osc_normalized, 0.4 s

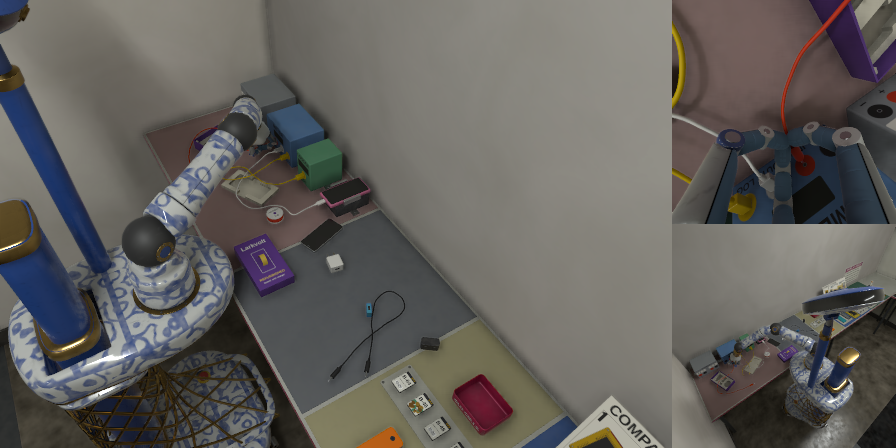R 537 496 32, 25 29 -93, 81 47 36, 0, tips 0 -2 133, 9 7 134, -8 3 133. Base. Camera 18 -869 1180, 35 59 -73, 86 -51 0

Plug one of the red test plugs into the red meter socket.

[0.041, -0.003, -0.004, 0.000, 0.000, 0.000, 0.85, 0.000, 0.000, 0.000, 0.000, 0.000, 0.000, 0.000, 0.000, 0.000, -0.001, 0.000, 0.002]
